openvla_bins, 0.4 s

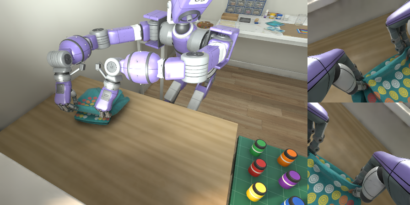R -356 27 779, 8 59 80, -11 80 -58, 2, tips 13 28 123, 20 44 123, 4 46 125, -13 47 122. L -218 42 763, -14 53 84, 32 -77 54, 2, tips 17 -34 125, 21 -51 126, 6 -51 125, -13 -47 121. Base. Camera 1404, -1 -74 -67

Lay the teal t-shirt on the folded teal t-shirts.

127 136 127 131 128 127 0 128 128 128 128 128 128 128 128 128 128 128 128 127 136 127 131 128 128 0 128 128 128 128 128 128 128 128 128 128 128 128 128 128 128
